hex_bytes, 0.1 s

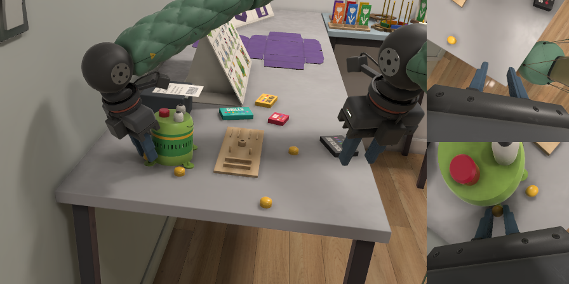R -116 444 826, 28 93 26, 68 0 -73, 21. L 259 356 677, -8 93 37, 98 0 22, 38. Camera 474, 2 45 89, 100 -4 0

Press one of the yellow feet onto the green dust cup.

80280781A800800800FFF800800800800800800A82
